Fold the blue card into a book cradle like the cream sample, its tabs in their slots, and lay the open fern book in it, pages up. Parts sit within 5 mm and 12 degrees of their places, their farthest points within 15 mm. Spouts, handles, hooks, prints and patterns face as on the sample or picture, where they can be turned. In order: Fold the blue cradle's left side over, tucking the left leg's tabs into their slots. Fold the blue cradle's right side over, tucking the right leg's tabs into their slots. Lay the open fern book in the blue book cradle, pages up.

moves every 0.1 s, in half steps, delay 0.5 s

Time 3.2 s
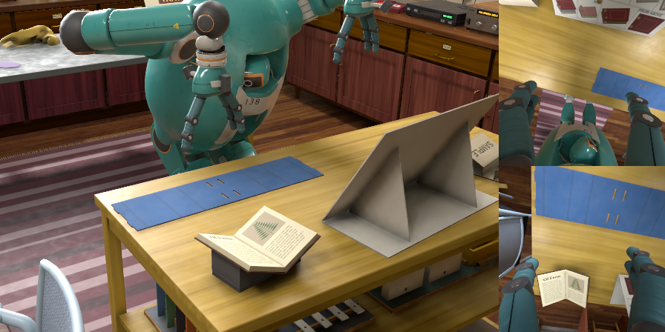C525 R483626553501600499568500574126t500425646i512574647m488574647e414581580 L566601627500600500433500426126t500575645i512426647m488426647e601557691

hold
B499498500
B497494500
B494488500
B491482501
B488477501
B485472501
B484469501
B483467501
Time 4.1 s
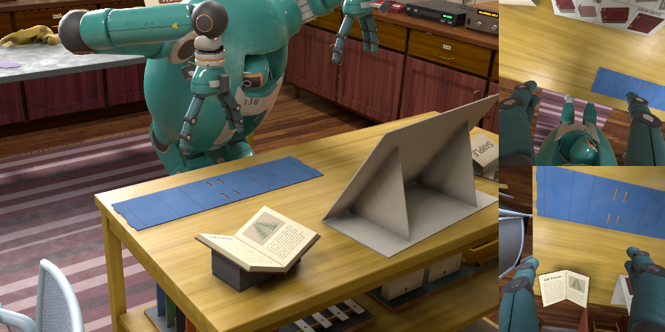C525 R482626553500600499568500574126t500425646i512574647m488574647e413581579 L565602626500600500433500426126t500575645i512426647m488426647e600557690

B482465501
B482464501
B482465501
B483467501
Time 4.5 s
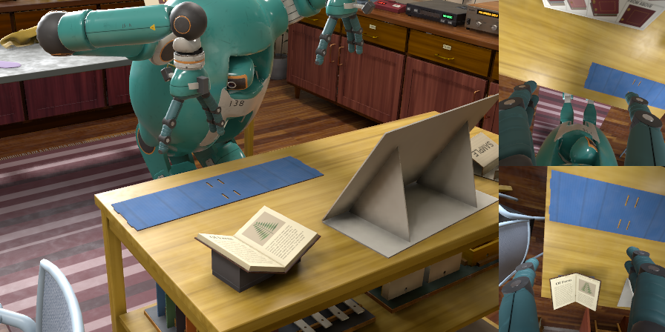C525 R471626549500600499567500574126t500425646i512574647m488574647e403581576 L554602622500600500433500426126t500575645i512426647m488426647e590557687

B484470501
B486474501
B489478500
B491483500
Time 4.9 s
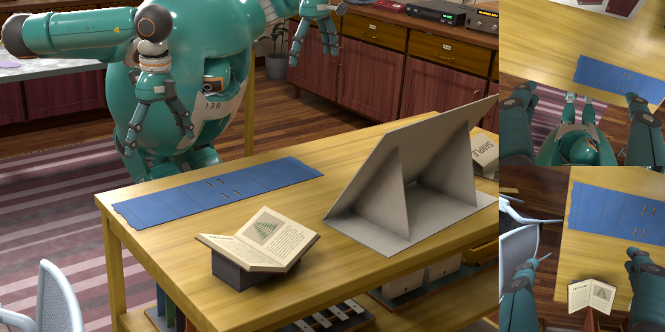C525 R455626542501600499567500574126t500425646i512574647m488574647e388581569 L537601616500600500433500426126t500575645i512426647m488426647e574557681

B494489500
B497495500
hold
hold
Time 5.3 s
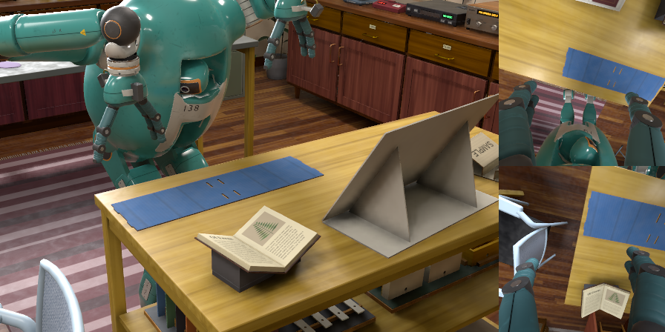C525 R442626537501600499567500574126t500425646i512574647m488574647e374581564 L524601612500600500433500425126t500575645i512426647m488426647e560557677

hold
hold
hold
hold
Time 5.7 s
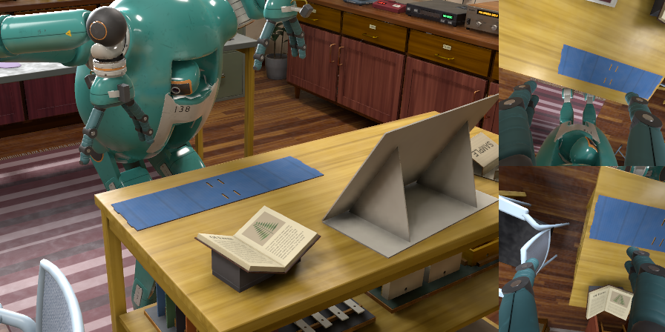C525 R437626536501600499567500574126t500425646i512574647m488574647e368581562 L519601610500600500433500425126t500575645i512426647m488426647e554557674

hold
hold
hold
hold
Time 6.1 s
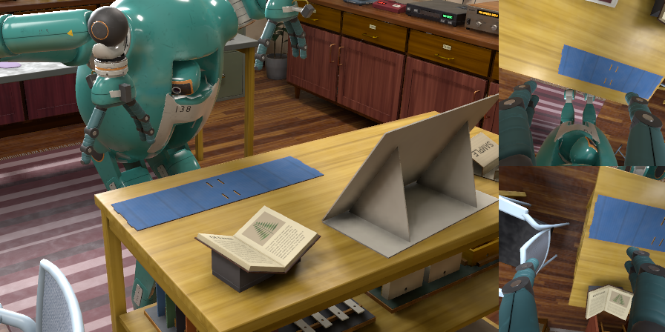C525 R438626536501600499567500574126t500425646i512574647m488574647e368581562 L520601610500600500433500425126t500575645i512426647m488426647e554557675

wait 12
R505516507500486496500t500501500i500499500m500499500 L509514505499502502500t500498500i500502500m500502500
R511534513500472488500t500510500i500490500m500490500 L516532512498504503500t500490500i500510500m500510500
R520548525501458482500t500512500i500488500m500488500 L525548517496506502500t500488500i500512500m500512500
R528554535500448479500t500511499i500489499m500489499 L527558521495506504500t500489500i500511500m500511500
R534552541501444478500t500508499i500490499m500490499 L529564522497506505500t500492500i500511500m500511500
R538546546501442478500t500506500i500489500m500489500 L529566522497508505500t500494500i500511500m500511500
R541540549500442477500t500506500i500495500m500495500 L528566519495508504500t500495500i500511500m500511500
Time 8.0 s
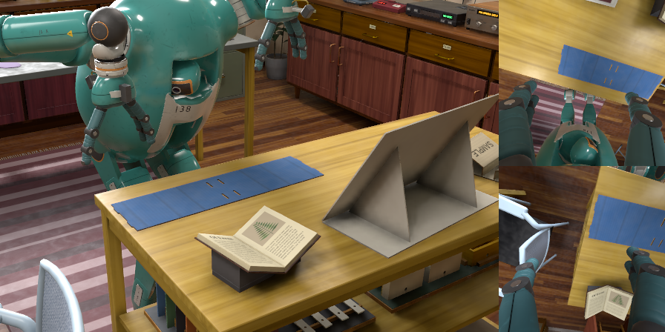C525 R438627537502600499564499577126t500425646i512573647m488573647e368582562 L520603611500600500433500426126t500575646i512427647m488427647e555558675

R541534552500444477500t500506500i500495500m500495500 L528566519495508504500t500494500i500511500m500511500
R543528553501444478500t500505500i500499500m500499500e505506496 L526566520495508504500t500493499i500511495m500511495e523532536
R547524555501444478500t500502501i500493500m500493500e512498491 L524568519497508505500t500492499i500510492m500510492
R547522555501444478500t500499500i500498500m500498500e519492488 L521568515497506505500t500491499
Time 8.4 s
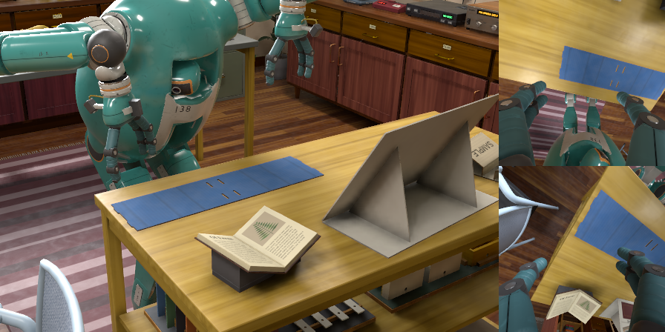C525 R444638543516599503532492594102t500439645i512558647m488558647e364591563 L526615615496600497430496429102t500561646i512441647m488441647e562565682

R548520553501446478500t500501500i500498500m500498500e523494484 L520570514494506506500t500491496
R548520553501456482500t500513499i500491500m500491500e531498479 L518570513494508506500t500493494i500499500m500499500
R548520553501470487500t500503500i500501500m500501500e536516475 L516570512495508504500t500495501i500504499m500504499
R547526555501486494500 L516574509495506504500t500501500i500500499m500500499
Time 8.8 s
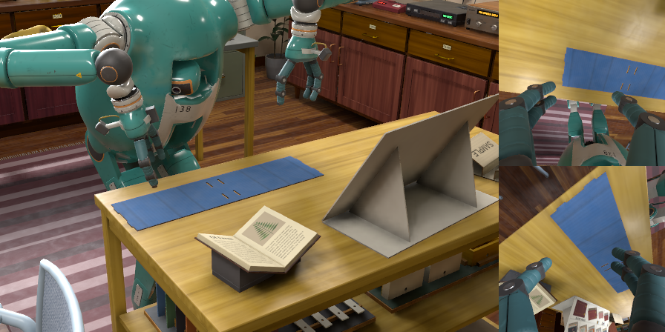C525 R454646555528595513487491599088t500446646i512552647m488552647e364595562 L532629619493600494426491434080t500553646i512456646m488456646e568574689

R545530554501496498500 L512572507495506504500t500497499i500502500m500502500
R538530546 L507562504495506504500t500491496i500505499m500505499
R530530536 L503552502498506503500t500498497i500500501m500500501
R519526523 L502538501498504503500t500502497i500497500m500497500
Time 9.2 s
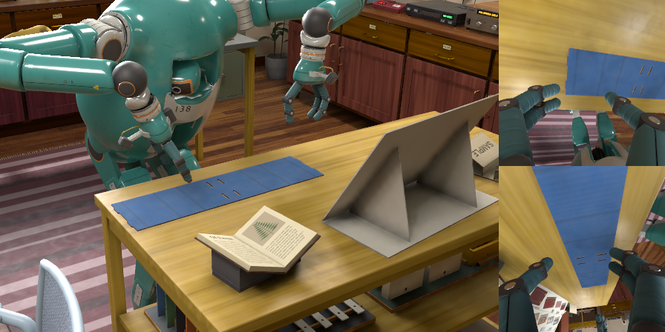C525 R464651567535590526450495586080t500450646i512547647m488547647e369594559 L536644622488599492423486438063t500542642i512462639m488462639e572582696

R507520511 L502526501
R502512504 L501514503498502499500
hold
R500500500 L500500500500500500500
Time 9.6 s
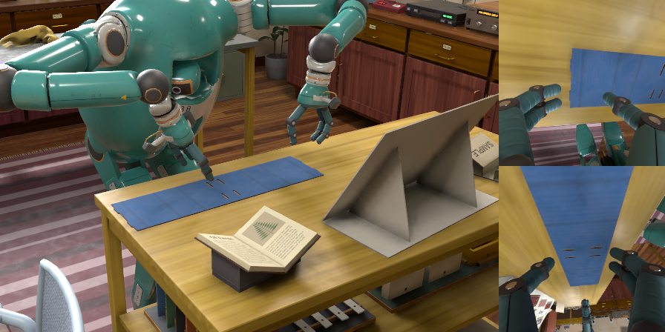C525 R474657578535589528444496583082t500450646i512549647m488549647e379606554 L539660624485598489420481443056t500538641i512464639m488464639e573591699

hold
Lt500498498i500505495m500505495
R498506499 L500506500t500488492i500512492m500512492
R497516498 L500514500i500512493m500512493
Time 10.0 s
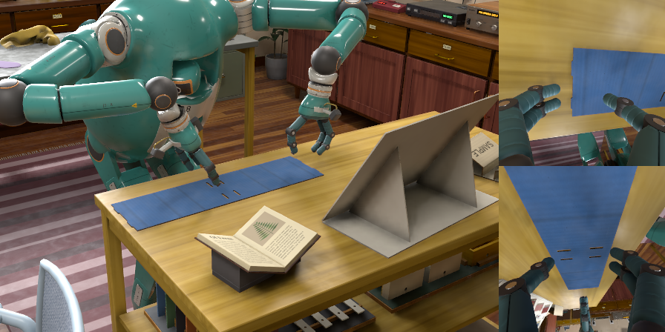C525 R476661581536589528444496583082t500450646i512549647m488549647e382612553 L539666624483598488419479445060t500539638i512462639m488462639e574594699

R497524498 L499522502i500510496m500510496
R497528498 L499526502t500497498i500507499m500507499
R496530500 L501528503t500498499i500506499m500506499
R496530500 L501528503t500497500i500504500m500504500
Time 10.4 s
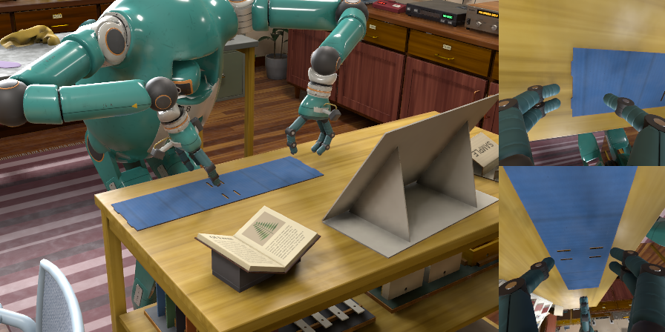C525 R477661581536589528444496583082t500450646i512549647m488549647e382612553 L539666624483598488419479445059t500539637i512463638m488463638e574594700

R498526499 L499526502t500496500
R498522499500502500500 L500522500t500495500i500500499m500500499
R500516500 L500516500t500494499i500502499m500502499
R497516501 L500510500t500500499i500501500m500501500
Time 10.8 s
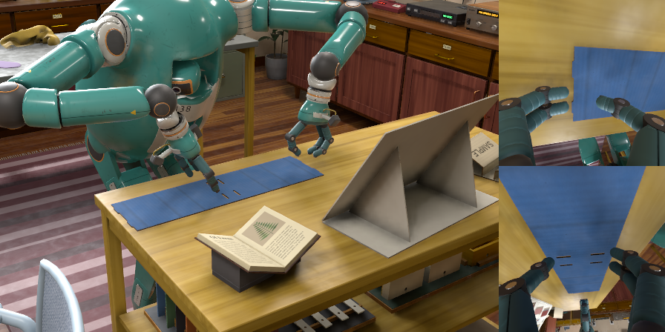C525 R476666581536589528444496583082t500450646i512549647m488549647e381614554 L539670624483598489419480445034t500528630i512476631m488476631e574597699

L502506501t500499499i500503500m500503500
Rt500499500 Lt500500501i500499501m500499501
hold
Ri500500501
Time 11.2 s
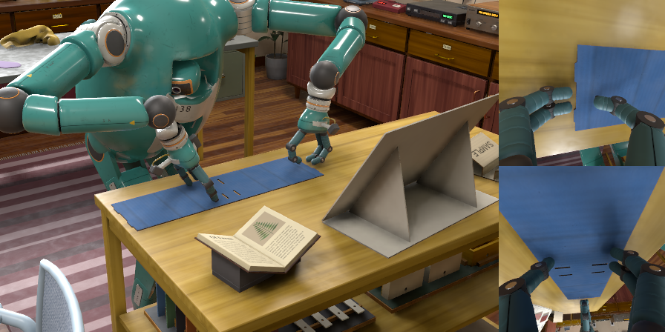C525 R475671581536589528444496583082t500450646i512550646m488549647e380616555 L539676625483598489419480445026t500524629i512480630m488480630e574600699

R498516499 L499502497i500497501m500497501
R498518499t500499500i500500502 L498502496i500497502m500497502
R497520501i500499502 L492502493
Rt500498500 L487504490m500498502e498496487
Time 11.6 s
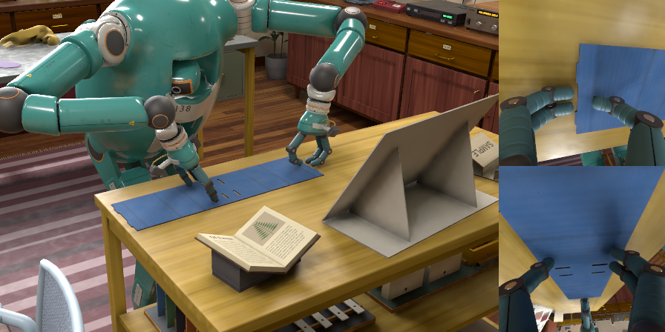C525 R475671581536589528445496583083t500450646i512550646m488549647e380616555 L539677625483598488419480445022t500521629i512482630m488482630e574600699

L485504489
L488504493
Ri500499502
Rt500498500 L495506497
Lm500501501
